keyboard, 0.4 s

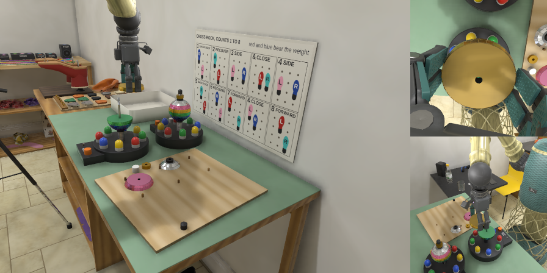R -255 240 993, 0 100 0, 40 0 -91, 88. Camera 1305, 2 39 92, 100 -5 0

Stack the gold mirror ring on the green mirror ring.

> a21 f6 s17 x10
